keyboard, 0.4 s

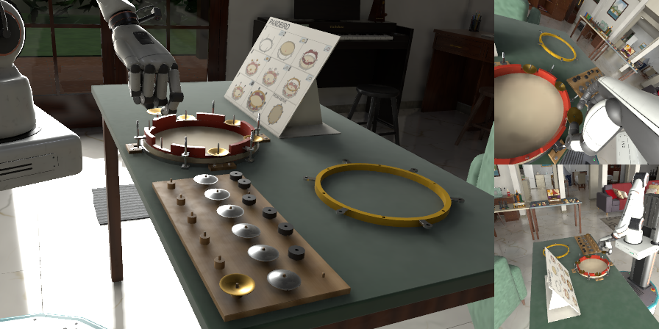R -184 326 1060, 1 100 -2, 71 -2 -70, 20, tips 24 38 155, 24 97 156, 9 62 94, -14 59 84, -30 57 76. Base. Camera 426, 2 38 92, 100 -6 0

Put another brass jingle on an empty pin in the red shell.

> a30 f12 w82 q16 x3
